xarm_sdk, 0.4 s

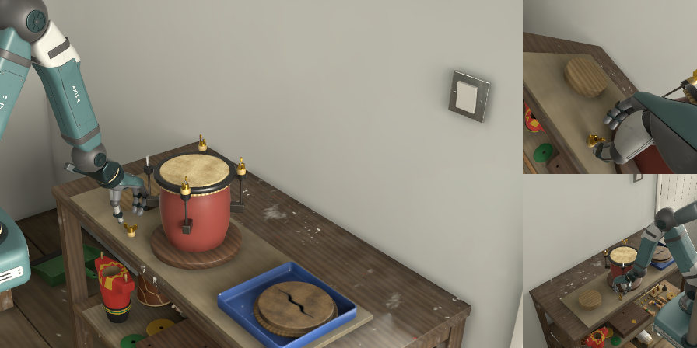R 461 106 73, 0 0 -100, 98 22 0, 37, tips 15 21 124, 24 72 126, 6 73 125. Base. Camera -288 -1314 1029, 56 68 -47, 78 -62 2
arm.set_servo_cartesian([460.7, 105.9, 73.1, 180.0, 0.1, 102.8])
arm.set_gripper_position(328)
arm.move_thumb(15.4, 20.7, 124.4)
arm.move_index(24.0, 72.4, 125.7)
arm.move_middle(6.4, 73.1, 125.5)
base.move(0.0, 0.0, 0.0)

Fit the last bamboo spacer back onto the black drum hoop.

arm.set_servo_cartesian([460.8, 106.0, 65.1, 179.9, 0.1, 102.7])
arm.set_gripper_position(322)
arm.move_thumb(15.4, 20.9, 124.4)
base.move(0.2, 0.0, 0.0)
